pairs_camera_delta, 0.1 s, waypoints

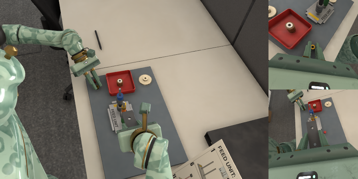R -7 110 744, -22 -15 97, 96 -21 18, 35. L -157 -17 1032, 45 85 27, -75 53 -40, 14. Camera 866, 3 -58 -81

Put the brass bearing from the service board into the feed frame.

R: position x=+0 y=+0 z=+0 rotation rx=+0.0 ry=+0.0 rz=+0.3 grip=-35 | L: position x=+1 y=-12 z=-16 rotation rx=+0.3 ry=+0.1 rz=-0.2 grip=-14
